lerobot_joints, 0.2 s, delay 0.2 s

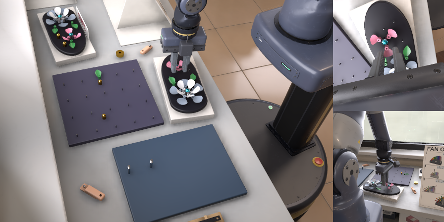R joints 11 43 108 4 27 -87, 423 -63 66, 3 3 -100, -95 31 -2, 20. Torso joints 540. Base. Camera 863 580 815, -35 -53 -77, -88 47 7
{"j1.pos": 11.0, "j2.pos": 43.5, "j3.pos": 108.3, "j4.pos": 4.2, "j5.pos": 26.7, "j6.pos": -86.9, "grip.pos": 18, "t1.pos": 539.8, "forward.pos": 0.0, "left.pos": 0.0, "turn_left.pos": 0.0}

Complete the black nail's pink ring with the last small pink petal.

{"j1.pos": 10.9, "j2.pos": 44.5, "j3.pos": 108.2, "j4.pos": 4.3, "j5.pos": 25.8, "j6.pos": -87.0, "grip.pos": 0, "t1.pos": 539.7, "forward.pos": 0.1, "left.pos": 0.2, "turn_left.pos": 0.0}
